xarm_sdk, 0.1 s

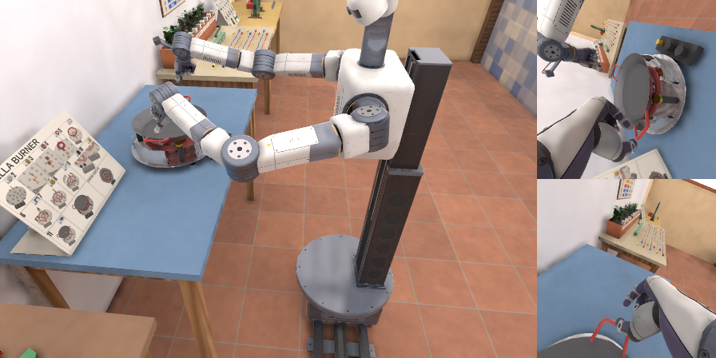R 777 -359 230, 31 -1 -95, -2 -100 0, 13, tips 16 28 124, 15 67 125, 6 44 74, -10 40 66, -22 39 60. L 737 27 213, 55 -1 -83, 1 100 0, 12, tips 15 -28 124, 15 -66 125, 7 -44 74, -10 -40 66, -22 -39 60. Base. Camera 257 1024 819, 8 -78 -63, -100 -9 -1
right.set_servo_cartesian([776.8, -359.0, 230.1, 179.8, -18.3, -0.8])
right.set_gripper_position(113)
right.move_thumb(15.6, 27.6, 123.9)
right.move_index(15.1, 66.7, 125.2)
right.move_middle(6.5, 43.9, 74.0)
right.move_ring(-9.7, 40.1, 66.2)
right.move_little(-21.7, 38.7, 59.7)
left.set_servo_cartesian([736.6, 27.3, 212.6, -179.9, 33.5, 179.2])
left.set_gripper_position(108)
left.move_thumb(14.6, -27.7, 124.4)
left.move_index(15.1, -66.2, 125.3)
left.move_middle(6.5, -43.6, 73.9)
left.move_ring(-10.0, -40.0, 66.0)
left.move_little(-21.6, -39.0, 59.6)
base.move(0.0, 0.0, 0.0)

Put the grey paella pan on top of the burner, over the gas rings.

right.set_servo_cartesian([776.4, -358.4, 251.0, 179.8, -18.3, -0.9])
right.set_gripper_position(110)
right.move_thumb(15.4, 26.9, 124.0)
right.move_index(15.3, 66.9, 124.4)
right.move_middle(6.4, 44.1, 73.7)
right.move_ring(-9.8, 40.1, 66.2)
right.move_little(-21.6, 38.7, 59.8)
left.set_servo_cartesian([694.4, 39.0, 233.6, -179.8, 33.2, 179.2])
left.set_gripper_position(109)
left.move_thumb(14.7, -28.0, 124.6)
left.move_index(14.6, -65.2, 125.3)
left.move_middle(6.4, -43.7, 73.8)
left.move_ring(-10.0, -40.7, 65.2)
left.move_little(-21.4, -39.2, 58.9)
base.move(0.0, -0.1, 0.0)
